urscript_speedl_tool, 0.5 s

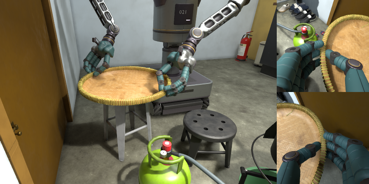R -288 363 1052, -32 67 -67, -87 8 49, 15, tips 0 -20 229, 37 14 231, 0 23 234, -37 14 231. L 139 362 796, -49 66 -57, -83 -18 52, 14, tips 0 21 231, 37 -9 231, 0 -21 235, -37 -10 232. Camera 822, 0 43 90, 100 0 0

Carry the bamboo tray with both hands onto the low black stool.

speedl(in_tool([0.054, -0.004, -0.049, 0.00, 0.00, 0.00]), a=5) # right
rq_move(254) # right
set_thumb([0.000, 0.005, -0.001]) # right
set_index([0.000, -0.003, 0.000]) # right
set_middle([0.000, -0.007, -0.001]) # right
set_ring([0.000, -0.006, 0.001]) # right
speedl(in_tool([0.053, 0.014, -0.047, 0.00, 0.00, 0.00]), a=5) # left
rq_move(255) # left
set_thumb([0.000, 0.000, 0.000]) # left
set_index([0.000, 0.000, 0.000]) # left
set_middle([0.000, 0.000, 0.000]) # left
set_ring([0.000, 0.000, 0.000]) # left
